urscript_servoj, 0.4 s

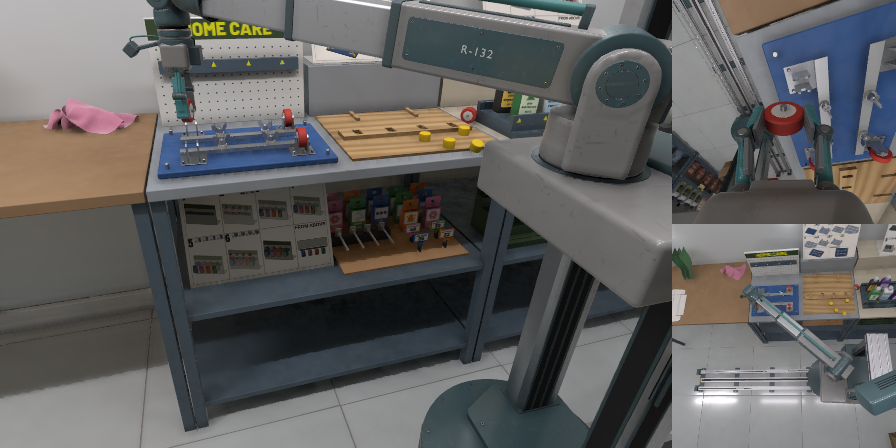R joints 40 96 161 161 0 -97 -28, 649 -494 951, 0 1 -100, -19 -98 -1, 48. Torso joints 604. Base. Camera 583 512 1202, -23 -84 -49, -97 25 1
servoj([0.6915, 1.6792, 0.161, 0.161, 0.0071, -1.6883, -0.4963])
rq_move(128)
set_torso([0.604])
set_base([0.000, 0.000, 0.0000])

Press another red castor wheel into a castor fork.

servoj([0.7212, 1.6210, 0.171, 0.171, 0.0016, -1.6213, -0.7423])
rq_move(154)
